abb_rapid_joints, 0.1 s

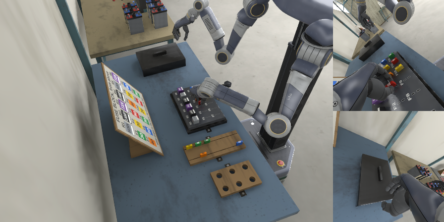R joints 19 27 29 117 -3 -105 -17, 383 -450 167, 0 1 -100, 83 -56 0, 30, tips 15 25 124, 21 69 125, 4 69 125, -12 70 122, -28 72 109. L joints 28 46 -69 87 71 -76 -47, 435 -6 72, 0 -2 -100, 3 100 -2, 4, tips 15 -38 124, 24 -57 125, 5 -56 125, -11 -43 56, -22 -42 51. Torso joints 589. Base. Camera 785 795 993, -13 -65 -75, -95 29 -8
T_ROB_R: MoveAbsJ [18.9,26.9,29.1,117.3,-3.5,-105.2,-17.0], vmax, fine, tool0;
T_ROB_R: g_MoveTo 29.9;
T_ROB_R: Set_thumb [14.9,24.5,124.3];
T_ROB_R: Set_index [21.0,69.4,125.3];
T_ROB_R: Set_middle [4.1,69.5,125.2];
T_ROB_R: Set_ring [-12.4,70.1,121.7];
T_ROB_R: Set_little [-27.8,72.1,109.1];
T_ROB_L: MoveAbsJ [28.3,46.1,-69.4,87.3,71.2,-75.7,-47.0], vmax, fine, tool0;
T_ROB_L: g_MoveTo 3.6;
T_ROB_L: Set_thumb [15.3,-37.6,123.8];
T_ROB_L: Set_index [23.6,-56.9,125.1];
T_ROB_L: Set_middle [5.3,-55.6,124.9];
T_ROB_L: Set_ring [-10.6,-42.8,56.1];
T_ROB_L: Set_little [-22.1,-41.8,50.6];
Set_torso [588.6];
Set_base [0.0,0.0,0.0];

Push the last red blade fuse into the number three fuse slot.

T_ROB_R: g_MoveTo 30.3;
T_ROB_R: Set_thumb [15.0,24.2,124.4];
T_ROB_R: Set_index [20.9,69.6,125.6];
T_ROB_R: Set_middle [4.1,69.9,125.3];
T_ROB_R: Set_little [-27.8,72.0,109.1];
T_ROB_L: MoveAbsJ [28.3,45.7,-69.6,86.8,71.1,-75.4,-47.7], vmax, fine, tool0;
T_ROB_L: g_MoveTo 0.0;
T_ROB_L: Set_thumb [17.0,-57.6,115.5];
T_ROB_L: Set_index [21.9,-47.6,121.8];
T_ROB_L: Set_middle [5.8,-45.0,120.1];
T_ROB_L: Set_ring [-10.8,-43.0,56.1];
T_ROB_L: Set_little [-21.4,-40.9,51.1];
